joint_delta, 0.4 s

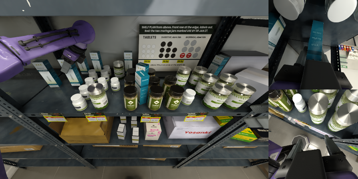R joints 146 106 92 124 -3 -145 56, 305 -393 1300, 44 31 -85, 57 -82 0, 77. L joints 143 21 42 66 -23 -141 -18, 563 346 1338, 0 67 -74, -100 -1 0, 41. Torso joints 826. Base. Head 0 40. Camera 135 0 1551, 77 0 -64, 0 -100 0

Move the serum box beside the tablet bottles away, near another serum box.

R500500502503501500502500 L557595495621432504493496 B500500500
